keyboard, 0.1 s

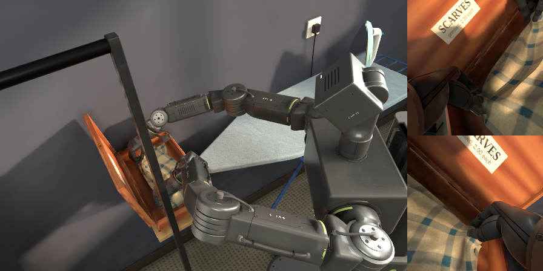R -354 842 820, -20 97 -12, -85 -24 -48, 0, tips 13 32 105, 19 44 106, 3 42 106, -10 39 102, -24 41 92. L -231 842 618, -16 99 -2, 97 16 18, 0, tips 13 -28 104, 18 -41 105, 4 -40 106, -11 -40 103, -24 -41 92. Base. Camera 880, -7 67 74, 99 11 0

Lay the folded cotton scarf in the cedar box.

R> r2 z38 thumb 0 -12 0 index 0 9 0 middle 0 8 -1 ring 1 11 -1 little 2 10 -1 L> r2 z37 thumb 0 9 0 index 0 -10 -1 middle 0 -9 -1 ring 0 -11 0 little 1 -9 0
